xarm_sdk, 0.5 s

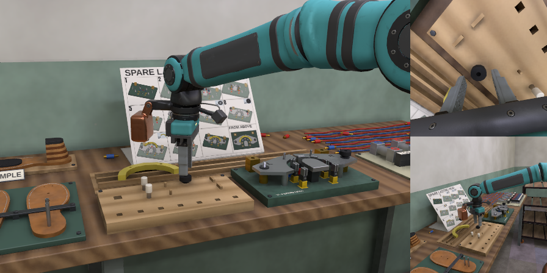R 605 -468 41, 0 0 -100, -10 100 0, 44. Base. Camera 348 403 379, 23 -93 -28, -97 -24 2
arm.set_servo_cartesian([604.5, -467.6, 40.9, 179.9, 0.0, -174.5])
arm.set_gripper_position(340)
base.move(0.0, 0.0, 0.0)

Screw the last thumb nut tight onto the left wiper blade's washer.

arm.set_servo_cartesian([604.1, -467.7, 16.6, 179.8, 0.0, -175.4])
arm.set_gripper_position(31)
base.move(0.0, -0.1, 0.0)
